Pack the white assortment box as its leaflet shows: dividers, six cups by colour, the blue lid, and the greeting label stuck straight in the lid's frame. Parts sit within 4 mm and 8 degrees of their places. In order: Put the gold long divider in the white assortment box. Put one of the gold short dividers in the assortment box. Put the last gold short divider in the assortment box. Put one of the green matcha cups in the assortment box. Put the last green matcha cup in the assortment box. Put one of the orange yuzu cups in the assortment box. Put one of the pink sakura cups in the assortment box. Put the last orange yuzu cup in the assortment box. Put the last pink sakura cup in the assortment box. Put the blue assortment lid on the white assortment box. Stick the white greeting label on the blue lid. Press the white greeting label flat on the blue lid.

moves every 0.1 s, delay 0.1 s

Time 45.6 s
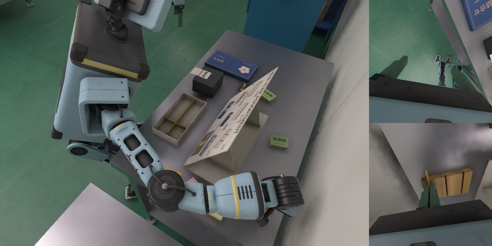C553 R573701314510598517414500552002e490653308 L492660538500600500520500402110e433631579

R500495500
R500488500
R500473500
R498461500
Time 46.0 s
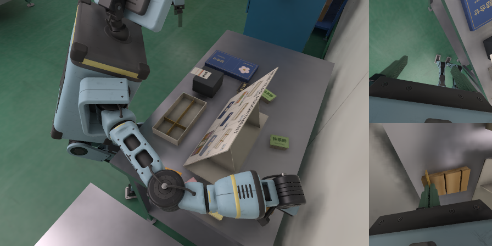C553 R573698314510598517414500551001e490652308 L492660538500600500520500402110e433631579

R491458498
R481463495
R465473490
R451484487
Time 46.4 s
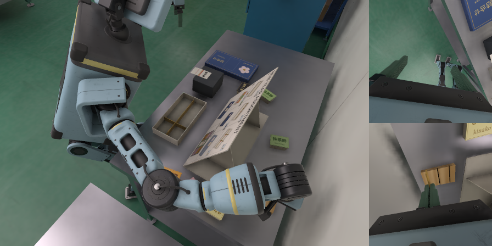C553 R567681313511598517414500551001e488648307 L492660538500600500520500402110e433631579

R443490485
R441493485
R442494487500498501500
R444494489500495501500e448496487
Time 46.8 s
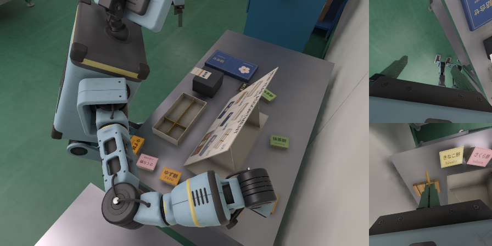C553 R543677306511598517414501551001e467645296 L492660538500600500520500402110e433631579

R450492495500489501500e457498493
R456491502499483501500
R459491513499478502500
R459489524499476501500
